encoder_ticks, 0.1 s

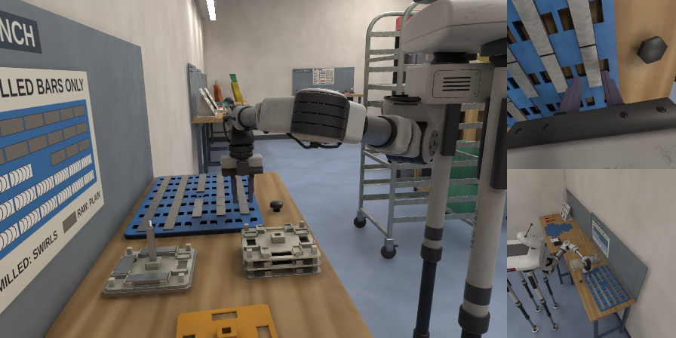R joints -57 104 90 118 77 84 12, 664 -24 51, 0 0 -100, -96 -29 0, 32. Torso joints 578. Base. Camera 462 926 377, 17 -95 -24, -99 -17 -3
1401,3236,3068,3396,2926,2999,2188,32,578,0,0,2048

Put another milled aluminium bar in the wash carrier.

1410,3231,3075,3402,2935,2994,2193,32,578,0,0,2048
